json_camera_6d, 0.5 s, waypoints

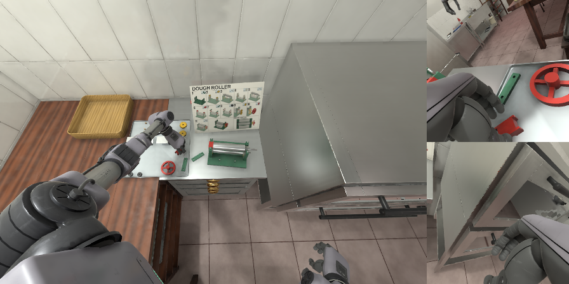R 368 411 599, 0 46 89, 68 -65 33, 31, tips 15 24 124, 23 70 125, 5 71 126, -13 70 122, -33 71 109. L -210 46 982, 1 46 89, -78 -55 29, 31, tips 15 -24 124, 23 -70 125, 5 -70 125, -11 -40 66, -27 -37 59. Base. Head 43 63. Camera 939, 0 -45 -89
{"right": {"position": [0.368, 0.411, 0.599], "rotation": [-0.729, -0.609, 0.313, 0.685, -0.649, 0.332], "gripper": 0.031, "thumb": [0.015, 0.024, 0.124], "index": [0.023, 0.070, 0.125], "middle": [0.005, 0.071, 0.126], "ring": [-0.013, 0.070, 0.122], "little": [-0.033, 0.071, 0.109]}, "left": {"position": [-0.210, 0.046, 0.982], "rotation": [-0.625, 0.696, -0.354, -0.780, -0.554, 0.289], "gripper": 0.031, "thumb": [0.015, -0.024, 0.124], "index": [0.023, -0.070, 0.125], "middle": [0.005, -0.070, 0.125], "ring": [-0.011, -0.040, 0.066], "little": [-0.027, -0.037, 0.059]}, "base": [0.000, 0.000, 0.000], "head": [0.753, 1.099]}

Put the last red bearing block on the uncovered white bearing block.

{"right": {"position": [0.368, 0.411, 0.600], "rotation": [-0.729, -0.610, 0.312, 0.684, -0.649, 0.332], "gripper": 0.032, "thumb": [0.015, 0.024, 0.124], "index": [0.023, 0.070, 0.125], "middle": [0.005, 0.071, 0.126], "ring": [-0.013, 0.070, 0.122], "little": [-0.033, 0.072, 0.109]}, "left": {"position": [-0.210, 0.054, 0.998], "rotation": [-0.626, 0.696, -0.352, -0.780, -0.556, 0.286], "gripper": 0.031, "thumb": [0.015, -0.023, 0.125], "index": [0.023, -0.071, 0.126], "middle": [0.005, -0.070, 0.125], "ring": [-0.011, -0.040, 0.066], "little": [-0.027, -0.037, 0.058]}, "base": [0.000, 0.000, 0.000], "head": [0.753, 1.099]}
